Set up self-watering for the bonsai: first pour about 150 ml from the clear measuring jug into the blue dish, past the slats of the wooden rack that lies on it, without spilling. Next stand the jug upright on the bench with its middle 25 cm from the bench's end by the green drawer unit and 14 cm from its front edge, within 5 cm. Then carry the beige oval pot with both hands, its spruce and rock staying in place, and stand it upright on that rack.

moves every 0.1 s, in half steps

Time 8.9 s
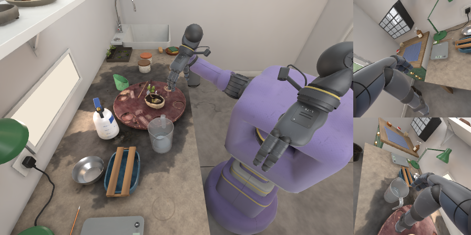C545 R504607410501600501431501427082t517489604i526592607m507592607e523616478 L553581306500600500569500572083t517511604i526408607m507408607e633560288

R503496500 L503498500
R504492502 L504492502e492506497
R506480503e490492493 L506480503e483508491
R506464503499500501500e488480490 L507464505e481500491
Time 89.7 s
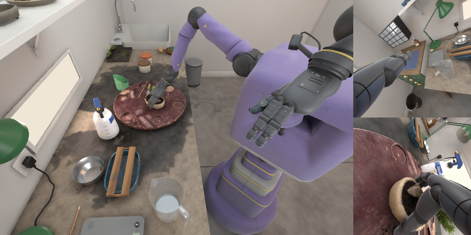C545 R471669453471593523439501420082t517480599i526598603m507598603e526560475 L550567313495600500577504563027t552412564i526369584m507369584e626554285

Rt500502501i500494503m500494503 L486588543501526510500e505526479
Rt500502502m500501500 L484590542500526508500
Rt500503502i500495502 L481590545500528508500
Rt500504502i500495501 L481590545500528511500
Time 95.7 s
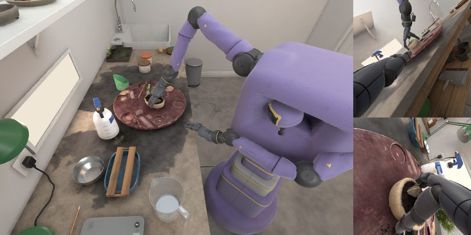C545 R471668453471593524439501420082t516488604i526594605m507594605e526560474 L531681397464590525577544453027t552412564i526369584m507369584e617643322

hold
hold
hold
Rt500531503i500472501
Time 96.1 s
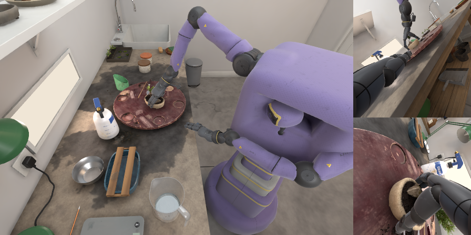C545 R471668454471593524439501420082t516488604i526594605m507594605e526560474 L531681397464590525577544453027t552412564i526369584m507369584e617643322

hold
hold
hold
hold
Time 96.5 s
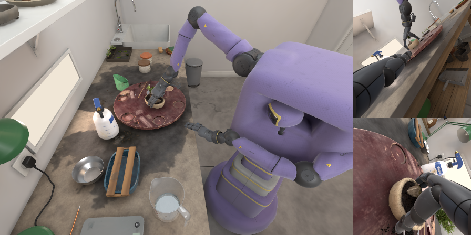C545 R471668453471593524439501420082t516488604i526594605m507594605e526560474 L531681397464590525577544453027t552412564i526369584m507369584e617643322

hold
hold
hold
hold
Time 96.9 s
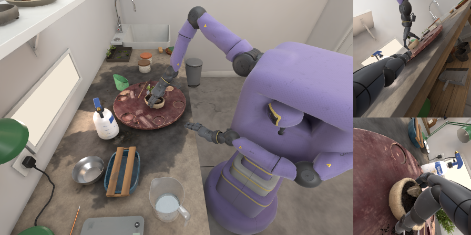C545 R471668454471593524439501420082t516488604i526594605m507594605e526560474 L531681397464590525577544453027t552412564i526369584m507369584e617643322

hold
hold
hold
hold
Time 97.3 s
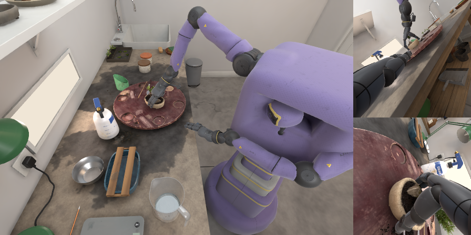C545 R471668454471593524439501420082t516488604i526594605m507594605e526560474 L531681397464590525577544453027t552412564i526369584m507369584e617643322

hold
Rt499530503i500471501
hold
hold
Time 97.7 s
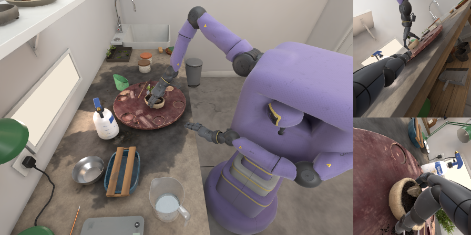C545 R471668453471593524439501420082t516488604i526593605m507594605e526560474 L531681397464590525577544453027t552412564i526369584m507369584e617643322

hold
hold
hold
hold
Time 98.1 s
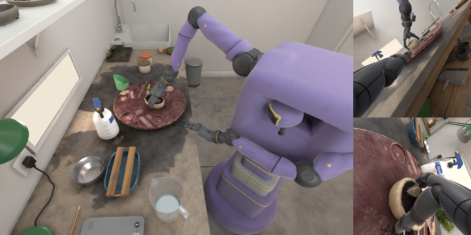C545 R471668453471593524439501420082t516488604i526593605m507594605e526560474 L531681397464590525577544453027t552412564i526369584m507369584e617643322

hold
hold
hold
hold
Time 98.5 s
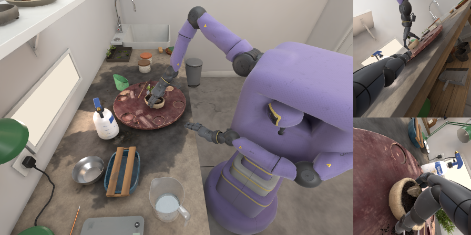C545 R471668453471593524439501420082t516488604i526593605m507594605e526560474 L531681397464590525577544453027t552412564i526369584m507369584e617643322

hold
hold
hold
Rt499529503m500485502
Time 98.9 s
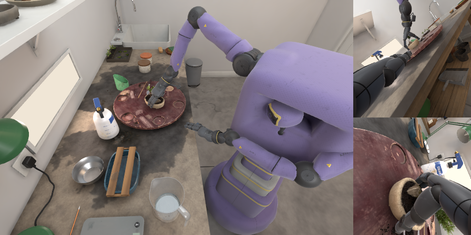C545 R471668453471593524439501420082t516488604i526593605m507594605e526560474 L531681397464590525577544453027t552412564i526369584m507369584e617643322

hold
hold
hold
hold
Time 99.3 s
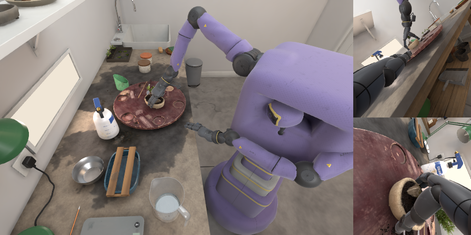C545 R471668453471593524439501420082t516488604i526593605m507594605e526560474 L531681397464590525577544453027t552412564i526369584m507369584e617643322

hold
hold
hold
hold
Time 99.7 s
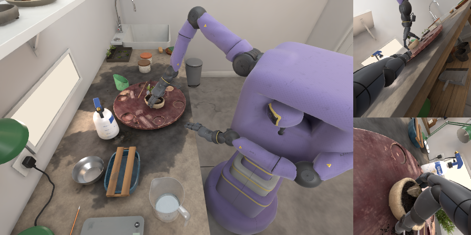C545 R471668453471593524439501420082t516488604i526593605m507594605e526560474 L531681397464590525577544453027t552412564i526369584m507369584e617643322

hold
hold
hold
hold
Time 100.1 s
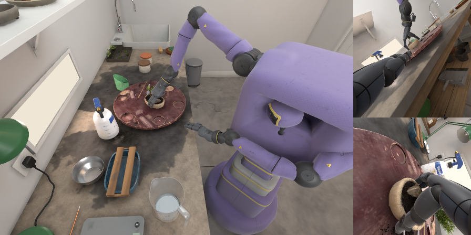C545 R471668453471593524439501420082t516488604i526593605m507594605e526560474 L531681397464590525577544453027t552412564i526369584m507369584e617643322

Rt498528503i500470501
hold
hold
hold
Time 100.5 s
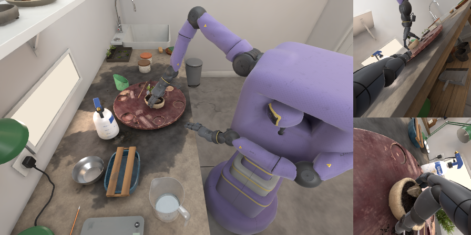C545 R471668453471593524439501420082t516488604i526593605m507593605e526560474 L531681397464590525577544453027t552412564i526369584m507369584e617643322

hold
hold
hold
hold
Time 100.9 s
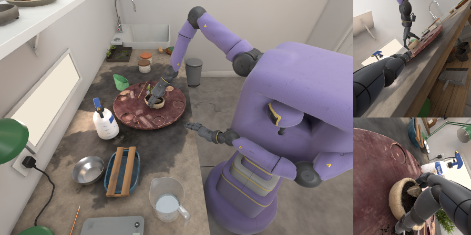C545 R471668453471593524439501420082t516488604i526593605m507593605e526560474 L531681397464590525577544453027t552412564i526369584m507369584e617643322

hold
hold
hold
hold
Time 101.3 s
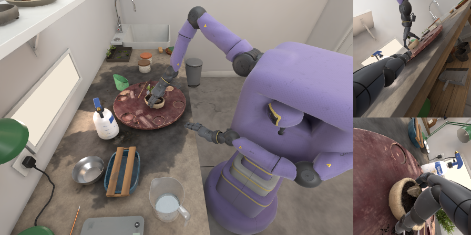C545 R471668453471593524439501420082t516488604i526593605m507594605e526560474 L531681397464590525577544453027t552412564i526369584m507369584e617643322

hold
hold
hold
hold
